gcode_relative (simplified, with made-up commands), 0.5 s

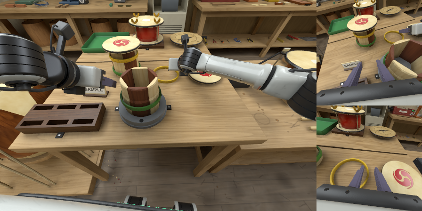R 724 -48 44, 79 5 -62, 6 -100 0, 39. L 477 236 122, 70 -1 -71, -3 -100 -2, 56. Base. Head 6 49. Camera 147 8 403, 65 6 -76, 10 -100 0

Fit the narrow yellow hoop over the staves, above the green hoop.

T1 G91 G1 X0.7 Y0.6 Z-22.3 A0.0 B0.0 C0.0 S28.2
